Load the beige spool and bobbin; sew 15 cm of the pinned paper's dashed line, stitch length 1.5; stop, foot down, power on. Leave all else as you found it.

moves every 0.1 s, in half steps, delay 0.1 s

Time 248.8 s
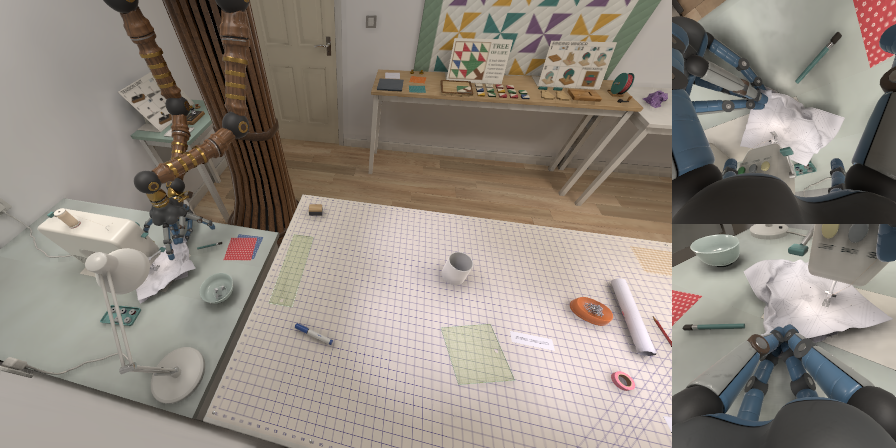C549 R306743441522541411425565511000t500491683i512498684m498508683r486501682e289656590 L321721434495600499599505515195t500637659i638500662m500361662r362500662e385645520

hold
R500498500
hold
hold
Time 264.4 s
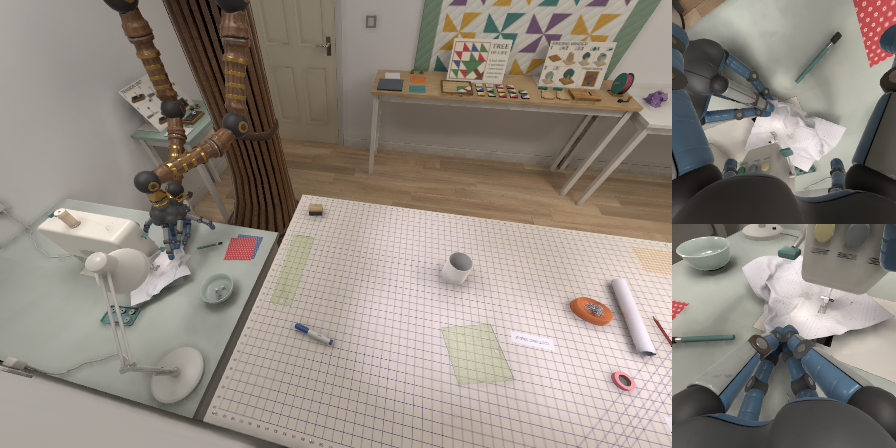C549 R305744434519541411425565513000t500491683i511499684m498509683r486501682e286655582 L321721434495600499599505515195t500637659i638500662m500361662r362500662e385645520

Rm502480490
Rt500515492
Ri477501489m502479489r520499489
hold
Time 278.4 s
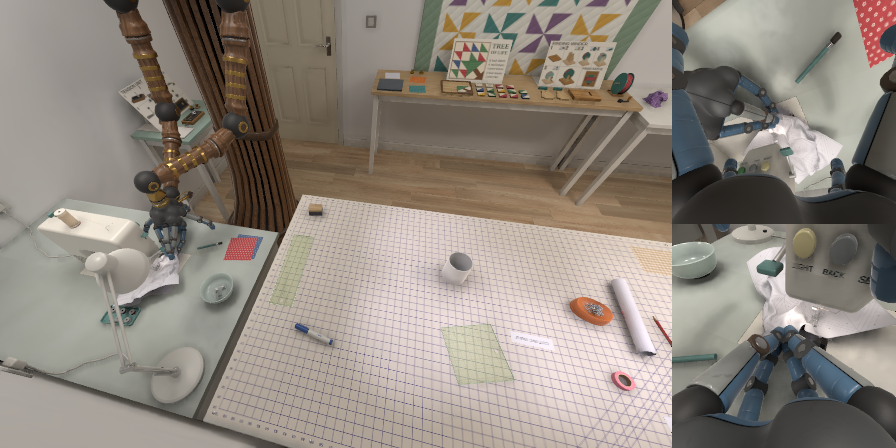C549 R301744425517541410425565515000t500491683i511499684m498509683r485501682e283654573 L321721434495600499599505515195t500637659i638500662m500361662r362500662e385645520

hold
hold
hold
Ri478500489
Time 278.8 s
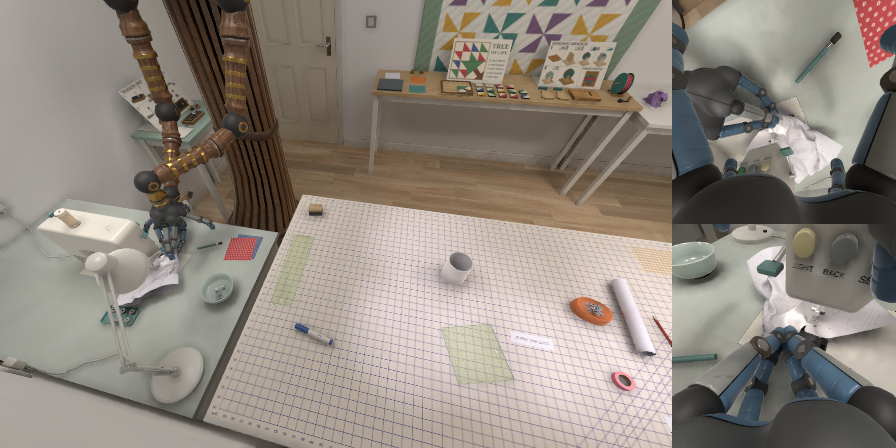C549 R301744425517541410425565515000t500492683i511500684m497509683r486501682e283654573 L321721434495600499599505515195t500637659i638500662m500361662r362500662e385645520

L500498500
L499498490
L497498480
L494498476
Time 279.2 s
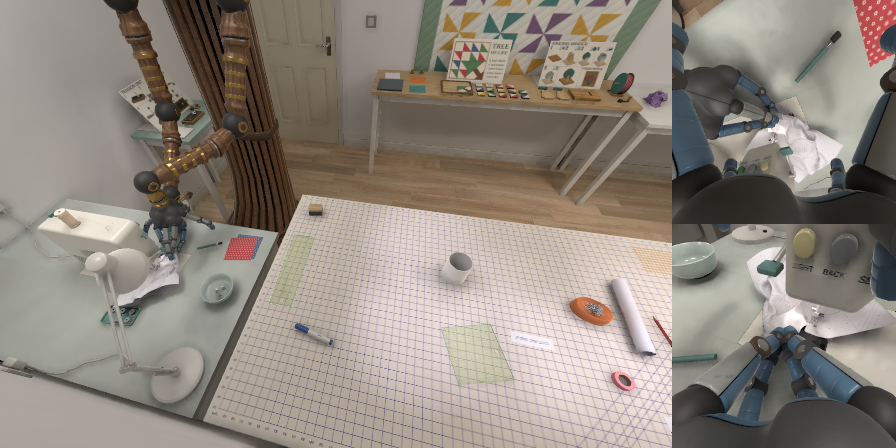C549 R301744425517541410425565515000t500492683i511500684m497509683r486501682e283654573 L321721433495600499599505515195t500637659i638500662m500361662r362500662e384645519

L495498478
L497498488
L500498498
L503498512
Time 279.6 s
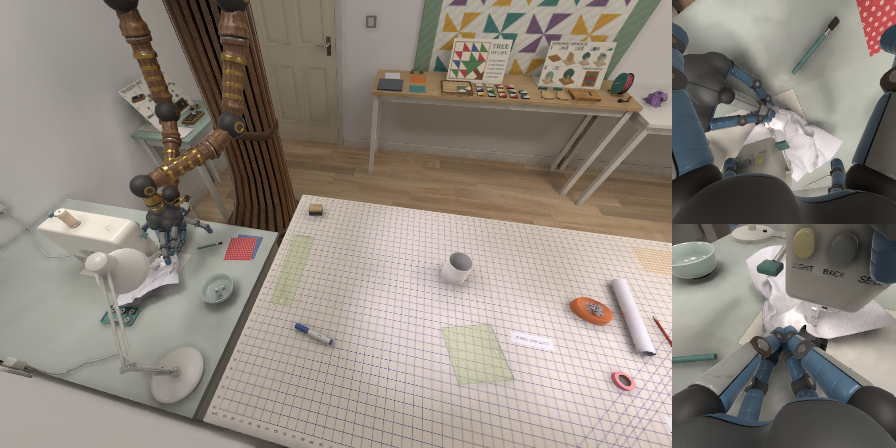C549 R301744425517541410425565515000t500492683i511500684m497509683r486501682e283654573 L319721429495600499599505514195t500637659i638500662m502362662r362500662e383642515

L505498522m497499499
L506498528
L506498526m500500499
L505500518
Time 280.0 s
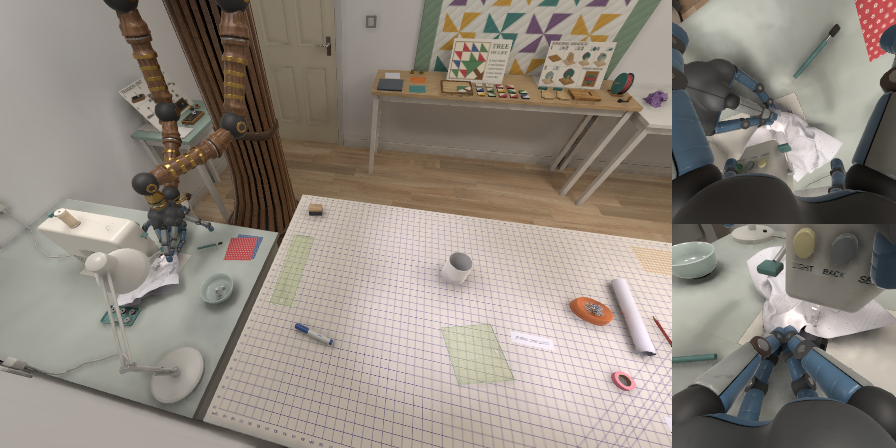C549 R301744425517541410425565515000t500492683i511500684m497509683r486501682e283654573 L320721432495600499599505515195t500637659i638500662m499362662r362500662e384644519

L502500506m501500500
hold
hold
hold
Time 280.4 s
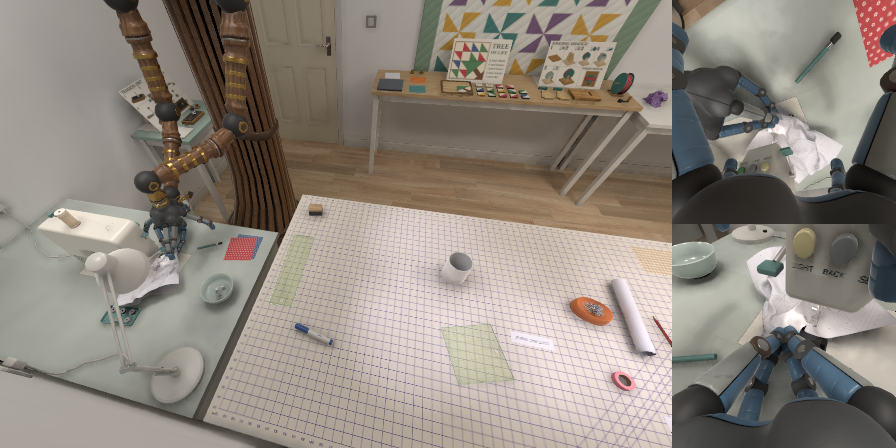C549 R301744425517541410425565515000t500492683i511500684m497509683r486501682e283654573 L321721434495600499599505515195t500637659i638500662m500362662r362500662e385645520

hold
hold
hold
hold
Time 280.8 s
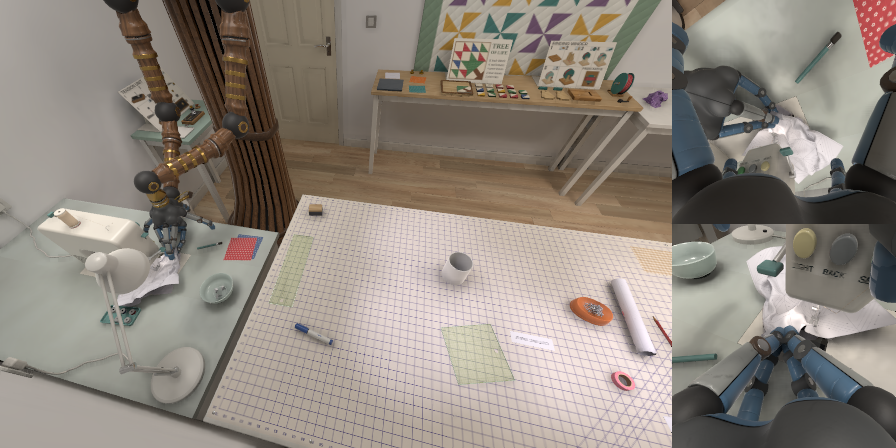C549 R301744425517541410425565515000t500492683i511500684m497509683r486501682e283654573 L321721434495600499599505515195t500637659i638500662m500362662r362500662e385645520

hold
hold
hold
hold
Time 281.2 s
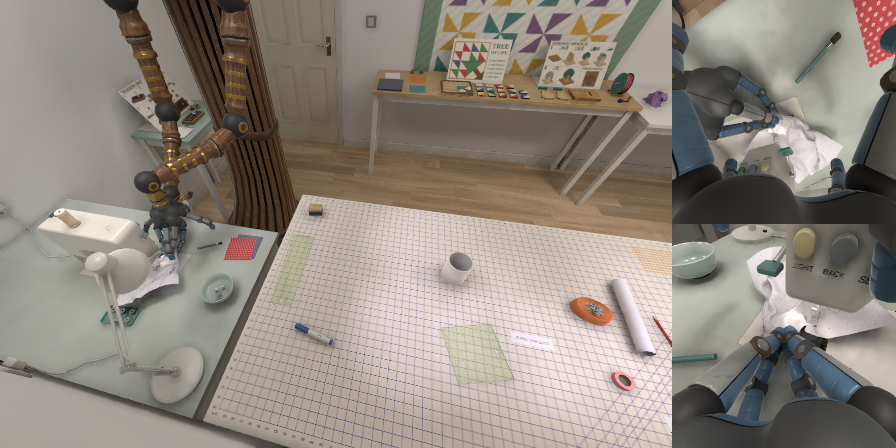C549 R301744425517541410425565515000t500492683i511500684m497509683r486501682e283654573 L321721434495600499599505515195t500637659i638500662m500362662r362500662e385645520

hold
hold
hold
hold
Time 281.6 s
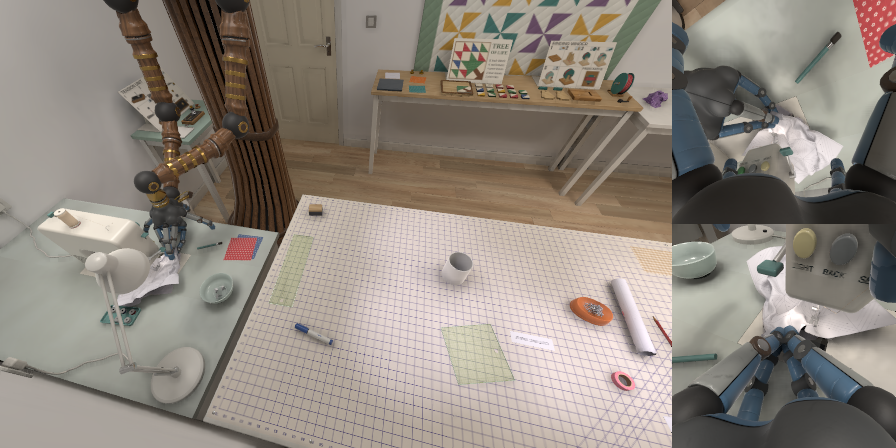C549 R301744425517541410425565515000t500492683i511500684m497509683r486501682e283654573 L321721434495600499599505515195t500637659i638500662m500362662r362500662e385645520

R498492502t500515492 L514494505500498498500
R498490502t500507496i484500492m503485492r514499491 L531488508502498496500
Rt500497496i498500495m503499496r503499495 L549482515502496494500
Rt500489498i503500494m503504494r494499498 L565478518501492490500
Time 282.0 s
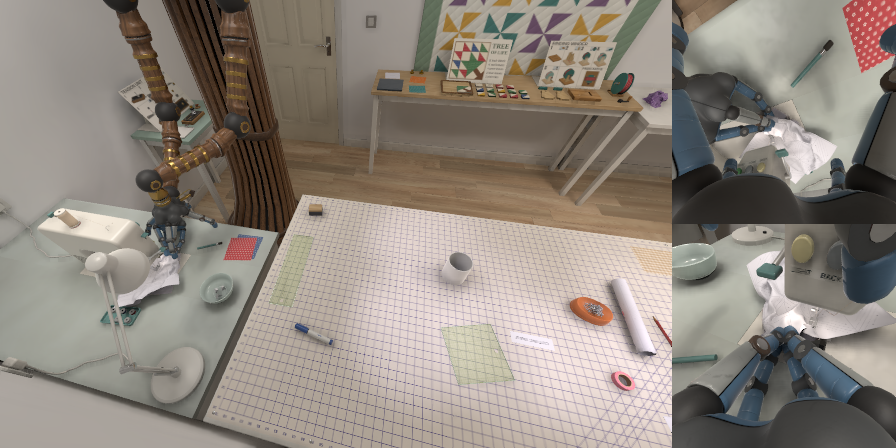C549 R301743425517541410425565515000t500491683i511500684m497509683r485501682e283654574 L325720435497600500599503516195t500637659i638500662m500362662r362500662e386646522

R500496502t500490496i506500494m503508494r493499498 L580480521503490488500
Rt500487498i517501497m502517497r492500499 L584488523503488486500
Rt500494499i514501497m502517499r496500500 L574504525505480486500
R500498504t500498500i507500499m500508501 L562514524505472486500
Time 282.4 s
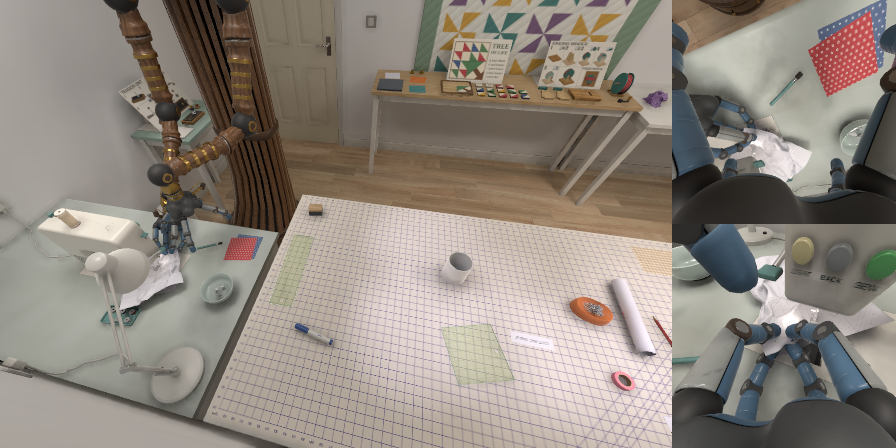C549 R301743425517540410425565515021t500478678i521500679m500519677r480499678e283654574 L342716440505600501597495525195t500637659i638500662m500362662r362500662e391649529

R497498516i499500501m499503503r498501501 L556524522507470484500
R492496533i496500501 L552530523507470486500
R491492547i497500501 L546536523505472488500
R490488555m498500501 L539540519503476488500
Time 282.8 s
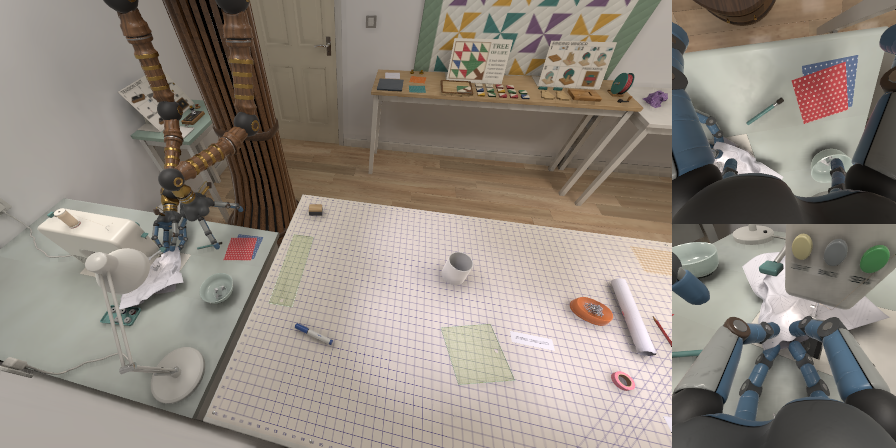C549 R301742429517541410425564515025t500478679i523500679m501523679r478500679e284655577 L354722445514599508587484546195t500637659i638500662m500362662r362500662e392650532

R488480557 L529548514503486492500
R490472557m500499500 L521552509
R492462555 L512542505
R490450555m500499499r501500500 L506530504
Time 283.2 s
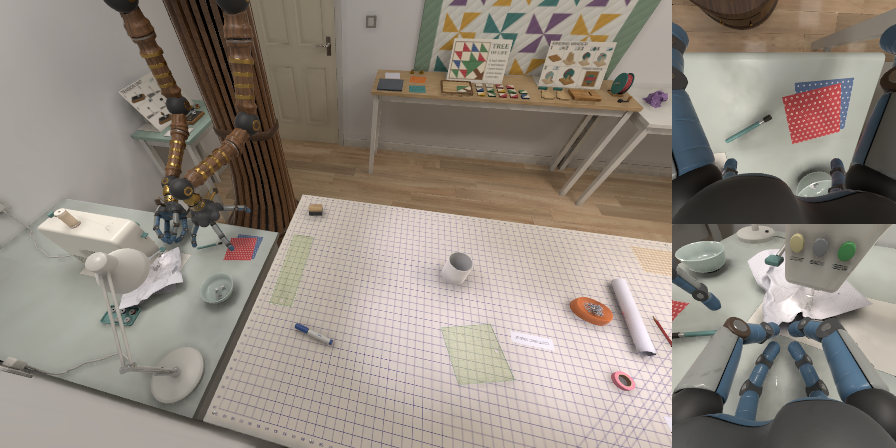C549 R298738441517541410425564516025t500478679i522500679m500523679r478500679e288656592 L360733447518598512582478553195t500637659i638500662m500362662r362500662e393651532

R488442557 L502518504
R486436563
R488434567
R488434565
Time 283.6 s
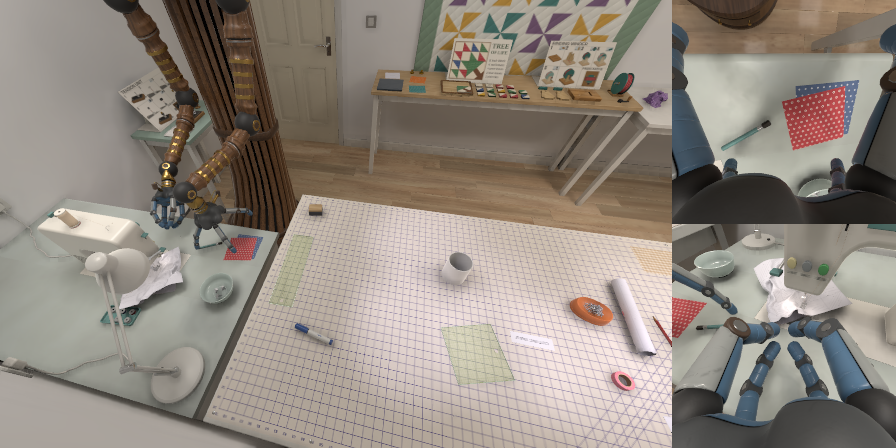C549 R296726454517541410425564516024t500478679i522500679m500522678r478500679e294654609 L361737448518598512582479553195t500637659i638500662m500362662r362500662e393651532

R490444555
R495458540
R498474524
R499488510
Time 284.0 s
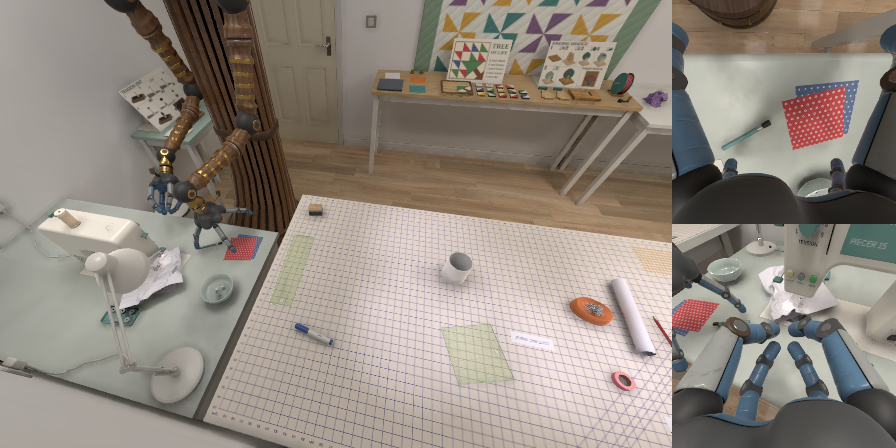C549 R294716465516541410425564516024t500478679i522500679m500522678r479500679e301650623 L361737448518598512582479553195t500637659i638500662m500362662r362500662e393651532

hold
hold
hold
R500498502
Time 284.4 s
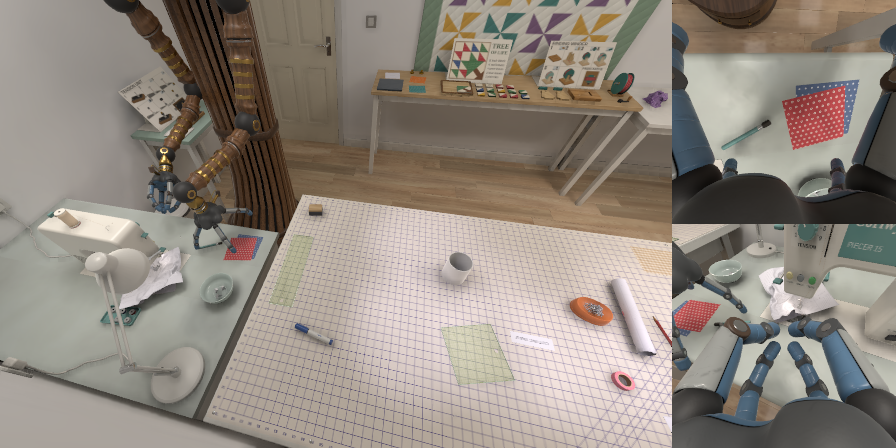C549 R294715465517541410425565516024t500478679i522500679m500522678r479500679e302649624 L361737448518598511582479553195t500637659i638500662m500362662r362500662e393651532

hold
hold
hold
hold
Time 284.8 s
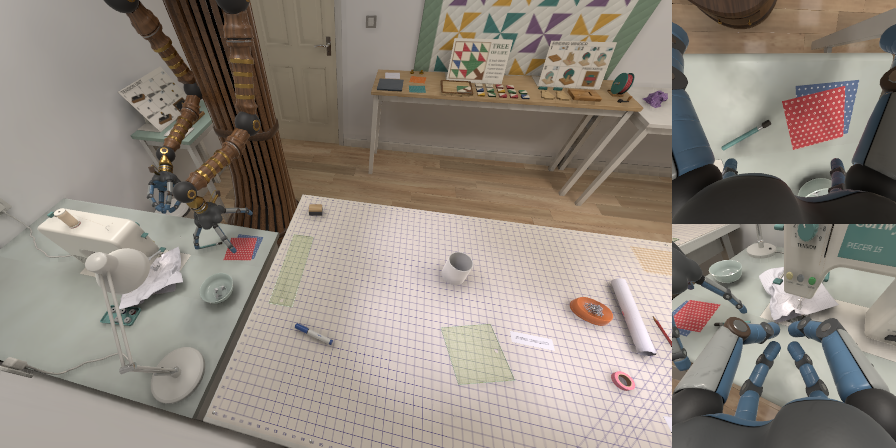C549 R294715465517541410425565515024t500478679i522500679m500522678r479500679e301649624 L361737448518598511582479553195t500637659i638500662m500362662r362500662e393651532

hold
hold
hold
hold
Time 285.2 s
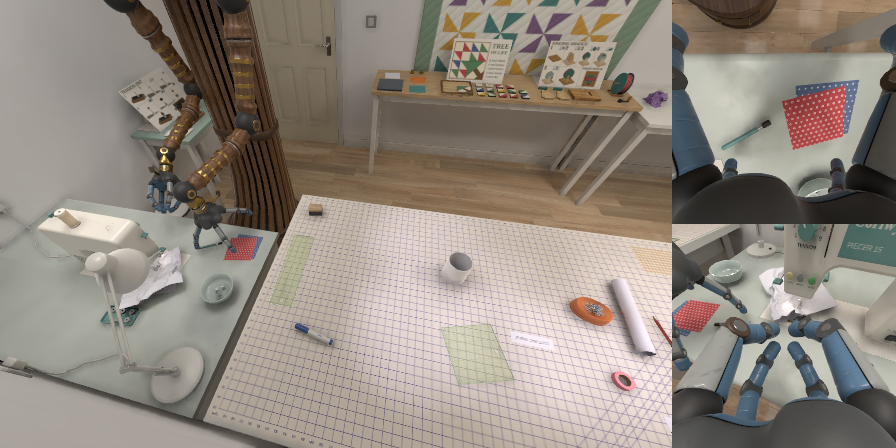C549 R294715465517541410425565515024t500478679i522500679m500522678r479500679e301649624 L361737448518598511582479553195t500637659i638500662m500362662r362500662e393651532

hold
hold
hold
hold
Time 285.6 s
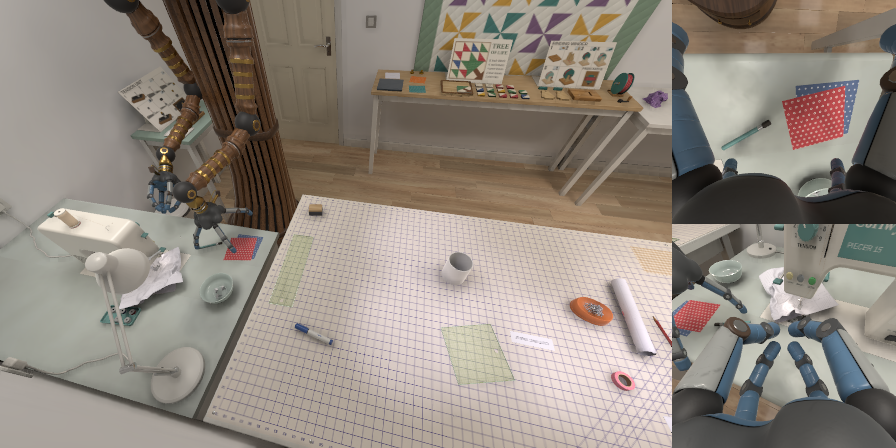C549 R294715465517541410425565515024t500478679i522500679m500522678r479500679e301649624 L361737448518598511582479553195t500637659i638500662m500362662r362500662e393651532

hold
hold
hold
hold
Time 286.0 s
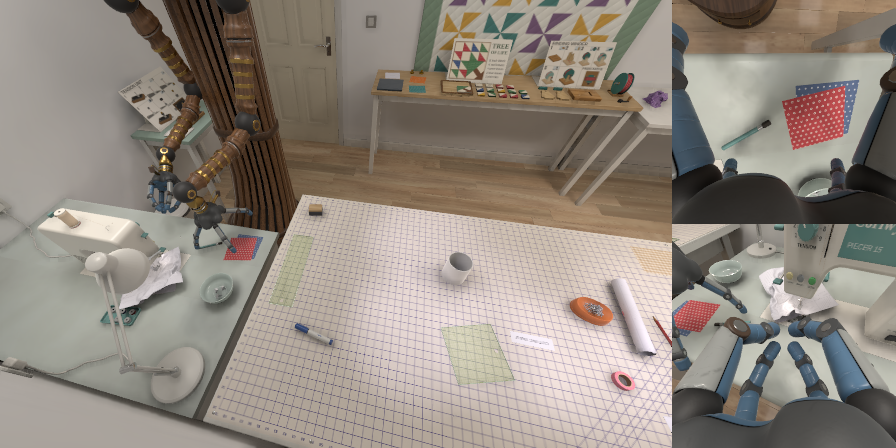C549 R294715465517541410425565515024t500478679i522500679m500522678r479500679e301649624 L361737448518598511582479553195t500637659i638500662m500362662r362500662e393651532

hold
hold
hold
hold
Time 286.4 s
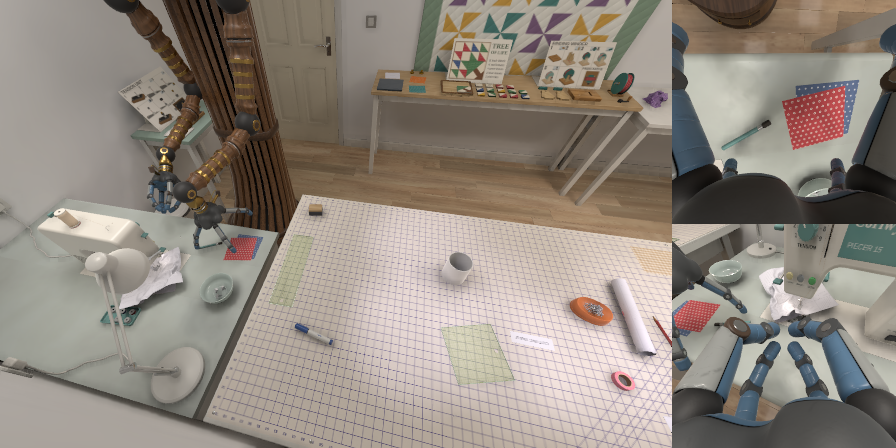C549 R294715465517541410425565515024t500478679i522500679m500522678r479500679e301649624 L361737448518598511582479553195t500637659i638500662m500362662r362500662e393651532

hold
hold
hold
hold
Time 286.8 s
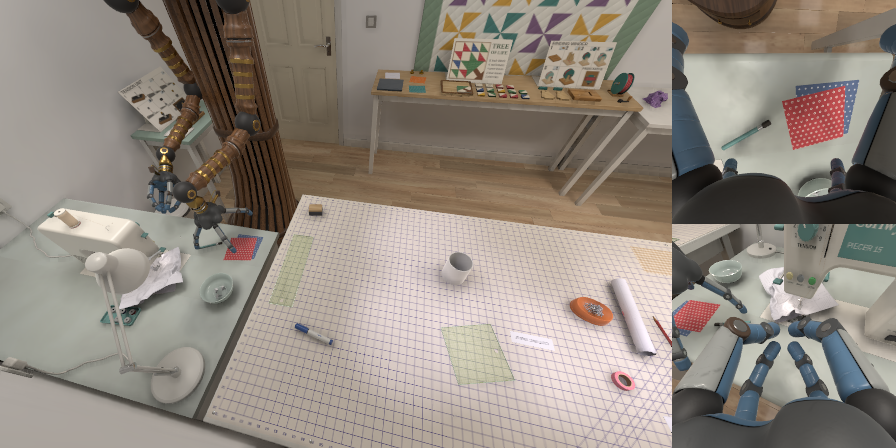C549 R294715465517541410425565515024t500478679i522500679m500522678r479500679e301649624 L361737448518598511582479553195t500637659i638500662m500362662r362500662e393651532

hold
hold
hold
hold
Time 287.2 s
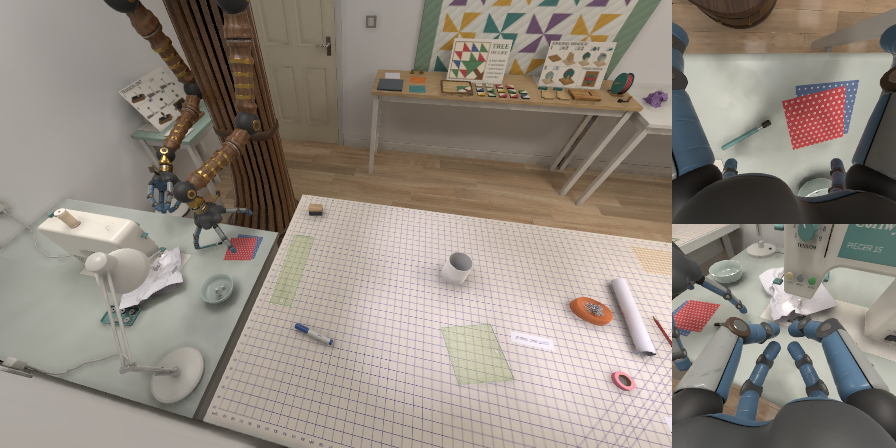C549 R294715465517541410425565515024t500478679i522500679m500522678r479500679e301649624 L361737448518598511582479553195t500637659i638500662m500362662r362500662e393651532

hold
hold
hold
hold
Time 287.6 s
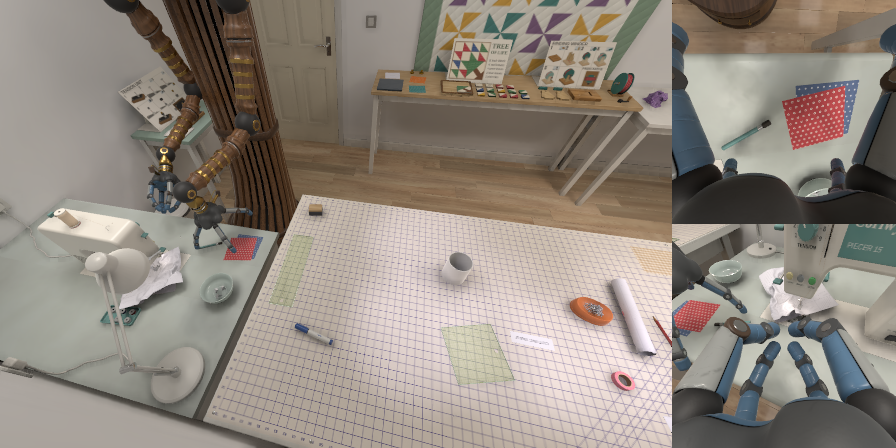C549 R294715465517541410425565515024t500478679i522500679m500522678r479500679e301649624 L361737448518598511582479553195t500637659i638500662m500362662r362500662e393651532

hold
hold
hold
hold
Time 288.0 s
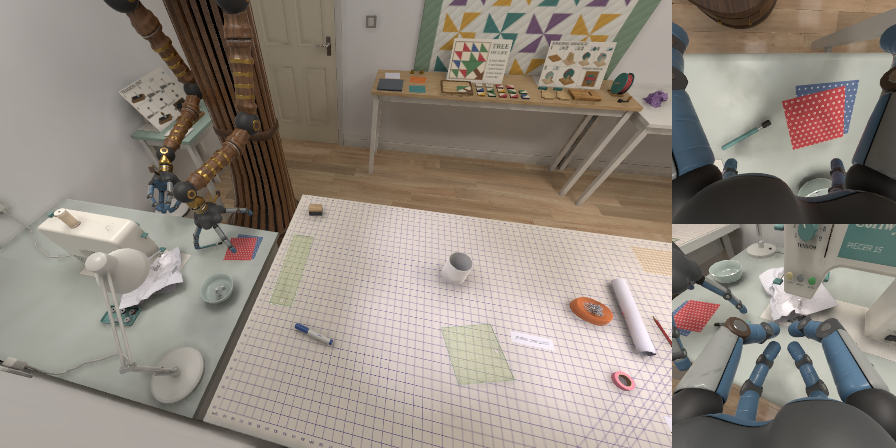C549 R294715465517541410425565515024t500478679i522500679m500522678r479500679e301649624 L361737448518598511582479553195t500637659i638500662m500362662r362500662e393651532

hold
hold
hold
hold
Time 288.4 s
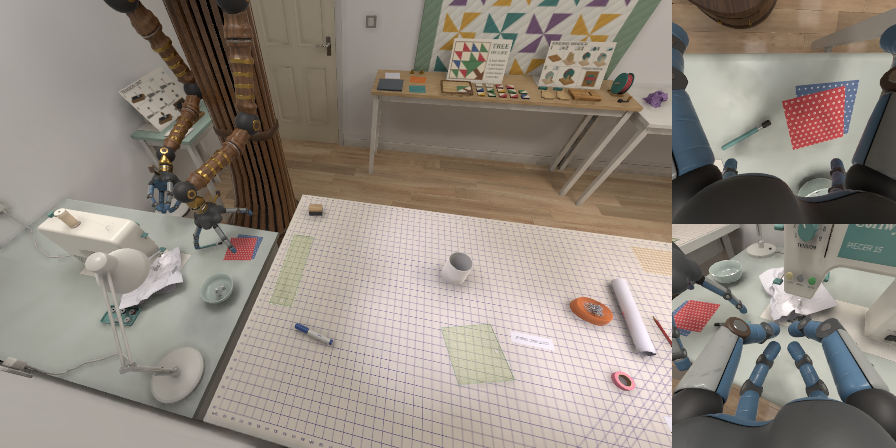C549 R294715465517541410425565515024t500478679i522500679m500522678r479500679e301649624 L361737448518598511582479553195t500637659i638500662m500362662r362500662e393651532

hold
hold
hold
hold
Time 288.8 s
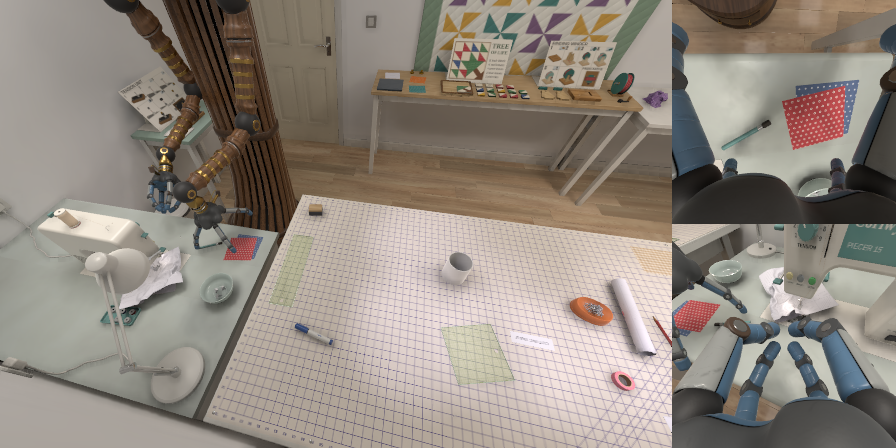C549 R294715465517541410425565515024t500478679i522500679m500522678r479500679e301649624 L361737448518598511582479553195t500637659i638500662m500362662r362500662e393651532

hold
hold
hold
hold
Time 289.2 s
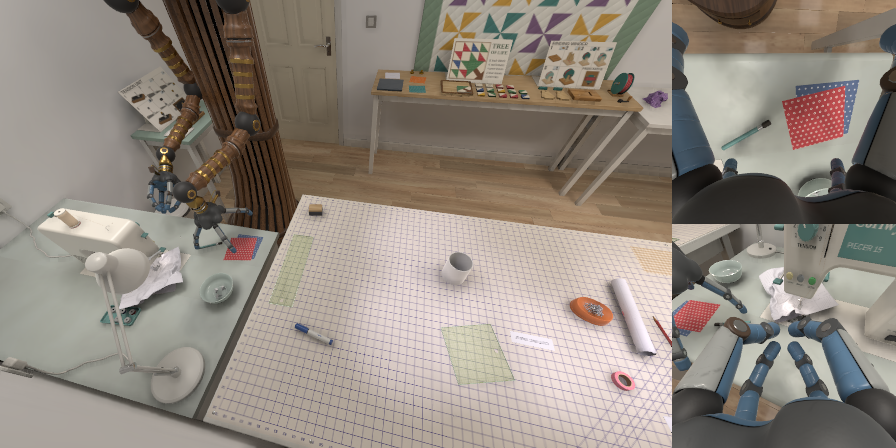C549 R294715465517541410425565515024t500478679i522500679m500522678r479500679e301649624 L361737448518598511582479553195t500637659i638500662m500362662r362500662e393651532

hold
hold
hold
hold
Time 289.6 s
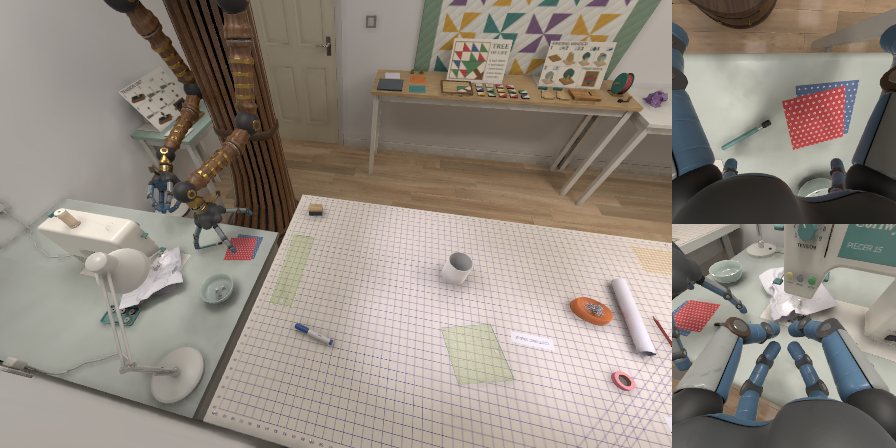C549 R294715465517541410425565515024t500478679i522500679m500522678r479500679e301649624 L361737448518598511582479553195t500637659i638500662m500362662r362500662e393651532

hold
hold
hold
hold
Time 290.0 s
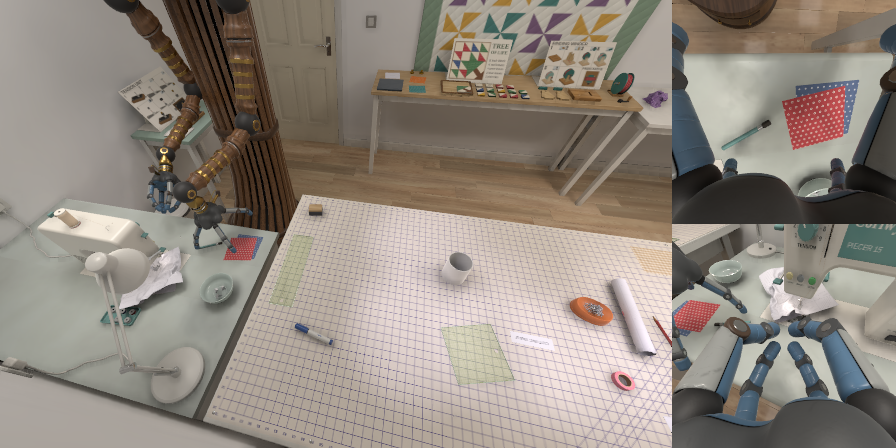C549 R294715465517541410425565515024t500478679i522500679m500522678r479500679e301649624 L361737448518598511582479553195t500637659i638500662m500362662r362500662e393651532

hold
hold
hold
hold
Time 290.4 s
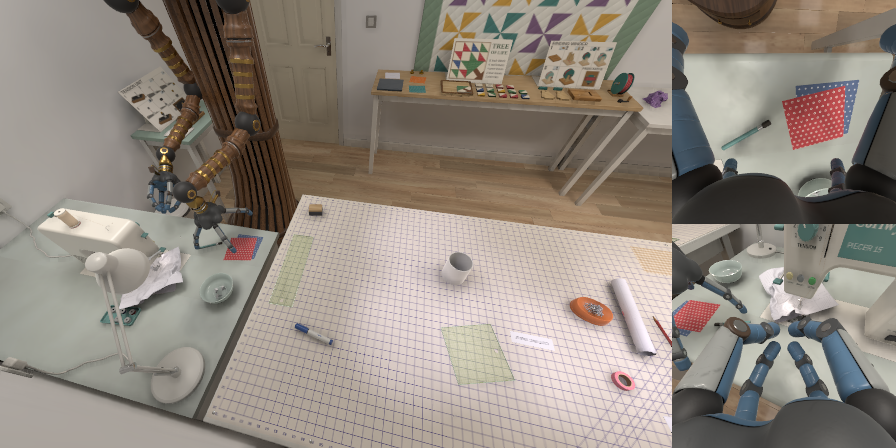C549 R294715465517541410425565515024t500478679i522500679m500522678r479500679e301649624 L361737448518598511582479553195t500637659i638500662m500362662r362500662e393651532

hold
hold
hold
hold
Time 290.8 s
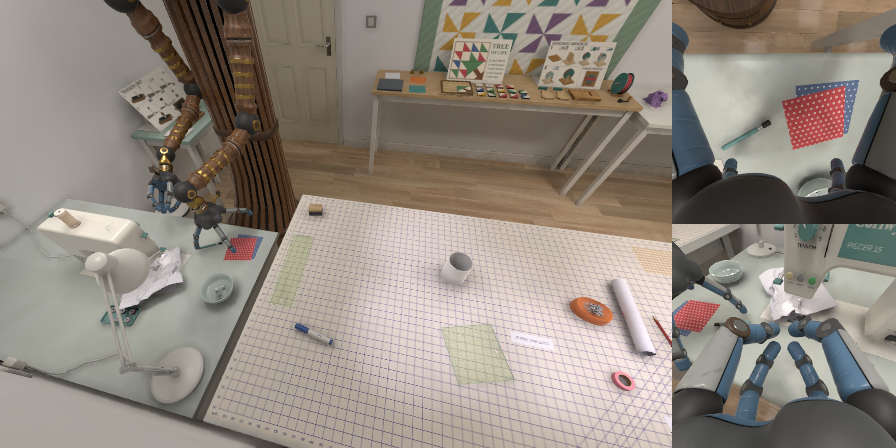C549 R294715465517541410425565515024t500478679i522500679m500522678r479500679e301649624 L361737448518598511582479553195t500637659i638500662m500362662r362500662e393651532

hold
hold
L500510502
L500522502
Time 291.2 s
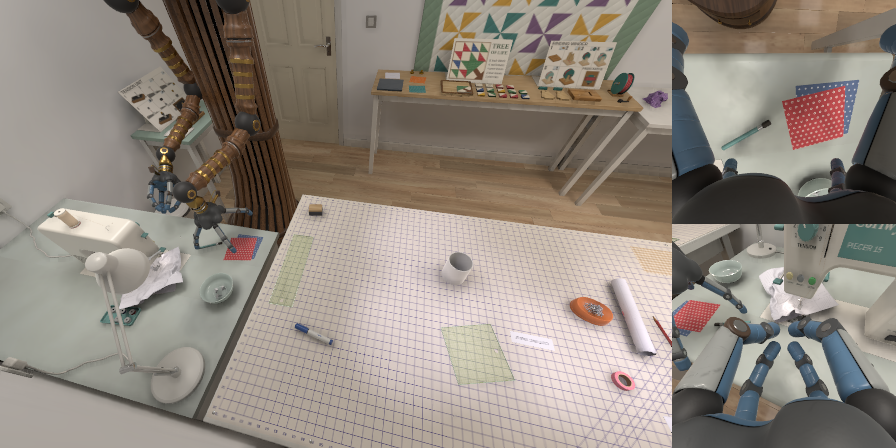C549 R294715465517541410425565515024t500478679i522500679m500522678r479500679e301649624 L361737448518598511582479553195t500637659i638500662m500362662r362500662e393651532

L500528506
L499528510
L493518522
L490506533
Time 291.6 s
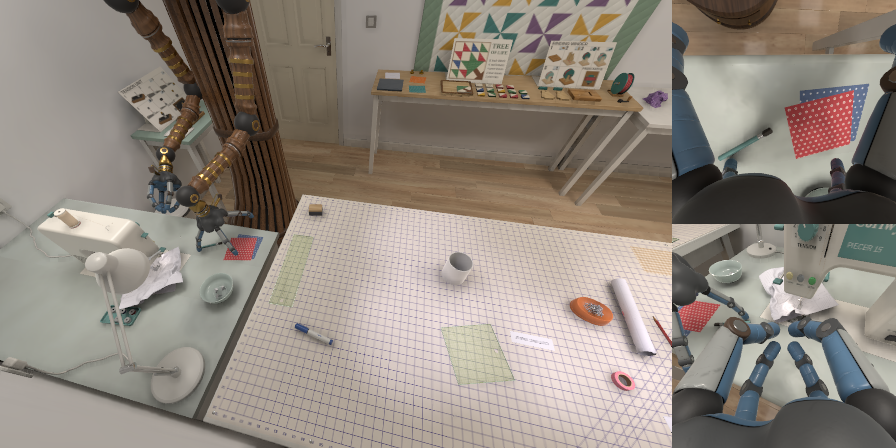C549 R294715465517541410425565515024t500478679i522500679m500522678r479500679e301649624 L361743449518598512582479553195t500637659i638500662m500362662r362500662e393650532

L492498539
L494498538
L496500538
L500500538
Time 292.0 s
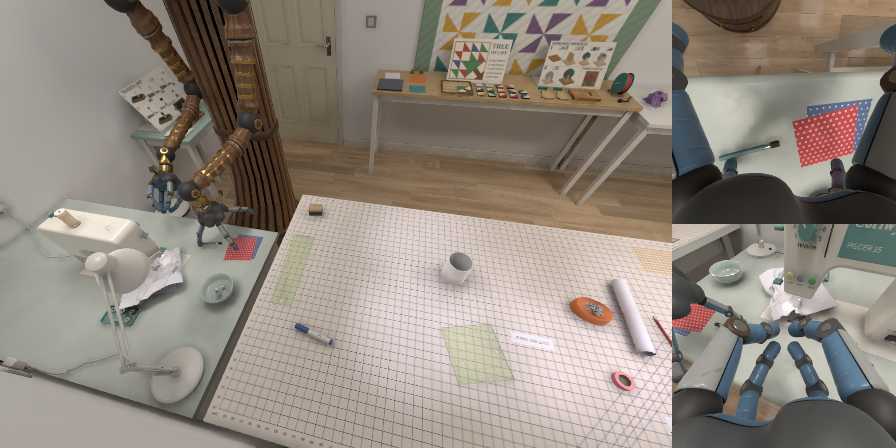C549 R294715466517541410425565515024t500478679i522500679m500522678r479500679e301649624 L359743457518598511582479553195t500637659i638500662m500362662r362500662e393652539

L504500536
L506498534
L506498528
L508498524
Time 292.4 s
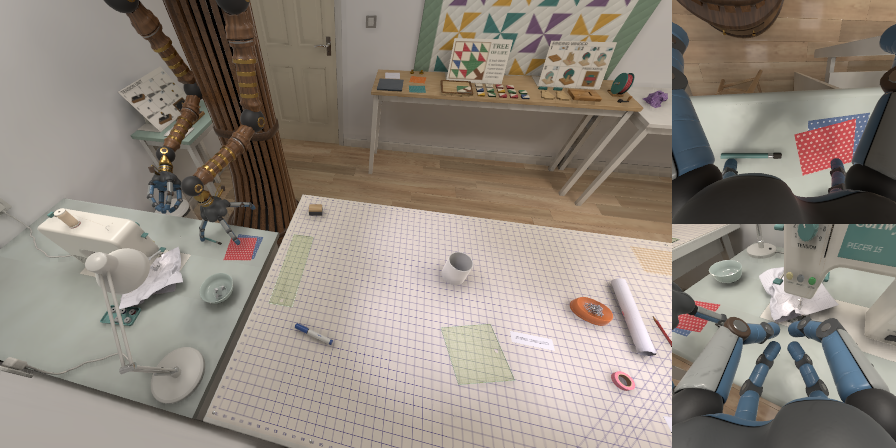C549 R294715465517541410425565515024t500478679i522500679m500522678r479500679e301649624 L360743464518598511582479553195t500637659i638500662m500362662r362500662e395654546

L503488510
L496474496
L493458484500502500500
L497446480500504500500
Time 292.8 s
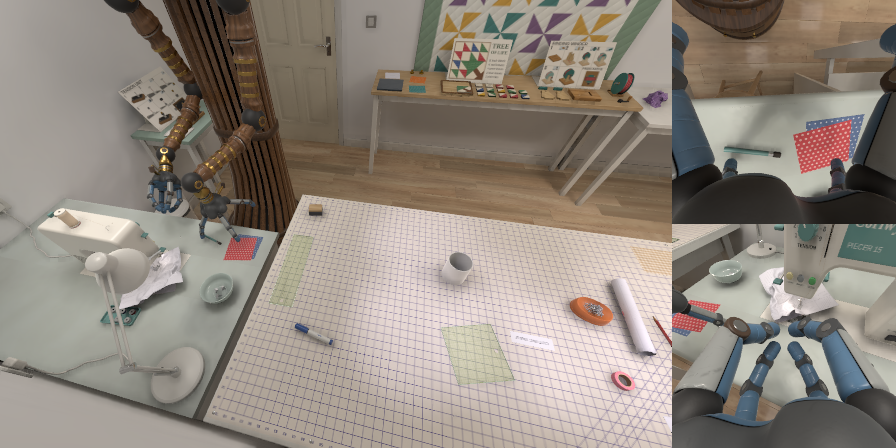C549 R294715465517541410425565515024t500478679i522500679m500522678r479500679e301649624 L360739465518598511583479553195t500637659i638500662m500362662r362500662e396654548

L498426474500508500500
L500408468500510500500
L502402466500510500500
L502410468502510500500
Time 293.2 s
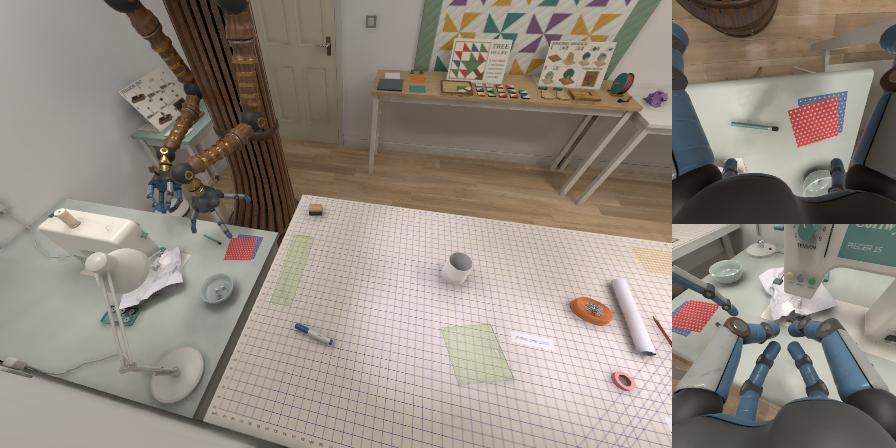C549 R294715465517541410425565515024t500478679i522500679m500522678r479500679e301649624 L359722458518598509586480547195t500637659i638500662m500362662r362500662e395654545

L500430474502508498500
L501452484502506498500
L502476494
L500490498
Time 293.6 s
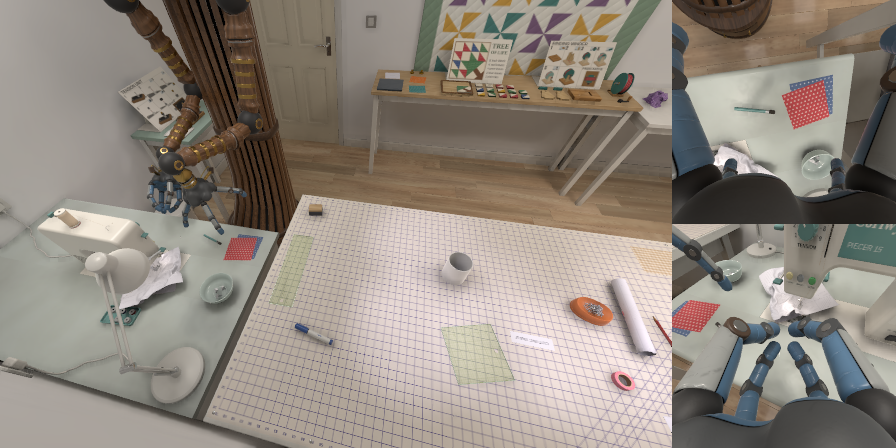C549 R294715465517541410425565515024t500478679i522500679m500522678r479500679e301649624 L359709453519598509588479542195t500637659i638500662m500362662r362500662e394653539

L500498502500500500500
hold
hold
hold
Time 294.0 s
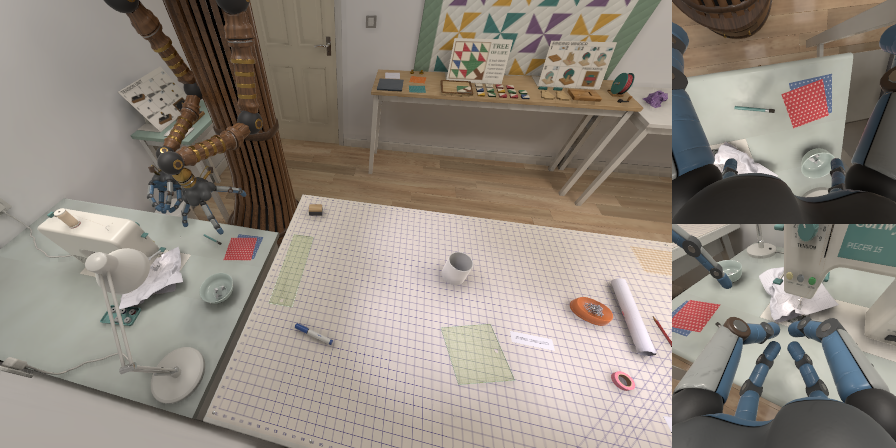C549 R294715465517541410425565515024t500478679i522500679m500522678r479500679e301649624 L359709453519598509588479542195t500637659i638500662m500362662r362500662e394652539

hold
hold
hold
hold
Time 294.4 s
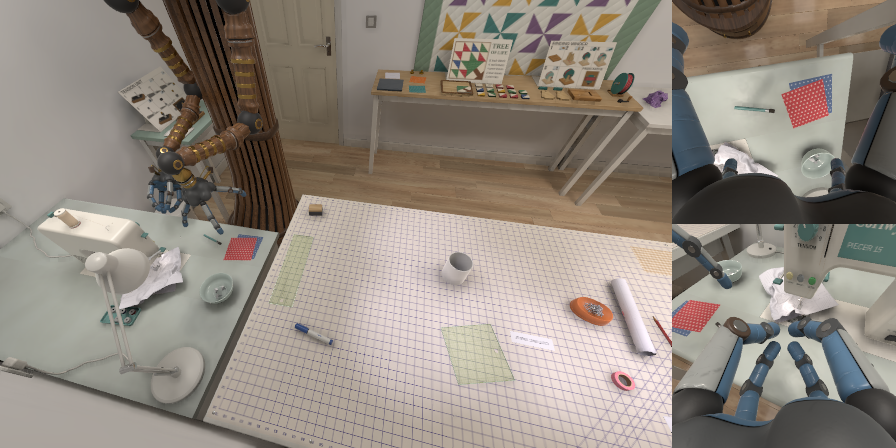C549 R294715465517541410425565515024t500478679i522500679m500522678r479500679e301649624 L359709453519598509588479542195t500637659i638500662m500362662r362500662e394652539

hold
hold
hold
hold
